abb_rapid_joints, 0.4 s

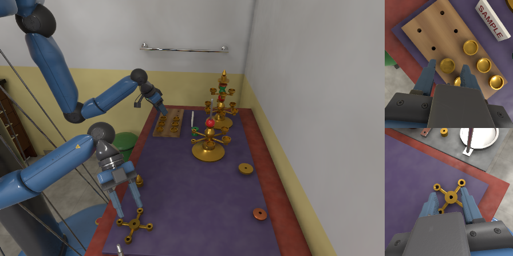R joints -18 -20 133 -43 -104 70, 349 -284 84, 27 -61 -74, -91 -40 0, 44. L joints 4 -1 123 -10 -96 19, 493 288 87, 42 21 -88, 45 -89 0, 48. Torso joints 645. Base. Camera 430 -691 596, 19 82 -54, 98 -21 2
T_ROB_R: MoveAbsJ [-18.2,-19.5,133.4,-43.3,-103.9,69.7], vmax, fine, tool0;
T_ROB_R: g_MoveTo 44.0;
T_ROB_L: MoveAbsJ [4.4,-0.7,123.0,-10.5,-96.2,19.1], vmax, fine, tool0;
T_ROB_L: g_MoveTo 48.5;
Set_torso [645.5];
Set_base [0.0,0.0,0.0];

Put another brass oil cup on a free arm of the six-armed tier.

T_ROB_L: MoveAbsJ [4.9,-1.4,118.3,-10.2,-90.9,19.6], vmax, fine, tool0;
Set_base [-0.1,0.0,0.0];
